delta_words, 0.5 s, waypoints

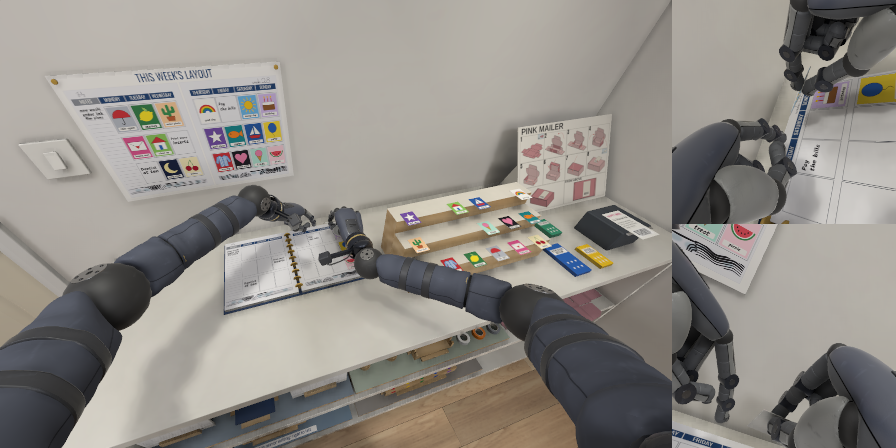R -14 526 590, -37 65 67, -6 -73 68, 0, tips 16 43 123, 17 54 124, 7 45 63, -10 42 56, -22 41 51. L -116 556 568, 2 100 3, -54 3 -84, 0, tips 33 -78 95, 29 -110 121, 6 -41 64, -10 -37 59, -22 -38 54. Base. Head -9 42. Camera 605, 0 67 74, 100 0 0

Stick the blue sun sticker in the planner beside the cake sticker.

R left 10 down 40 near 3 cw 1t501508497i501491497m500500500r500499500l500500500 L right 0t500500500i500500500m500500500r500500500l500500501 B500500500
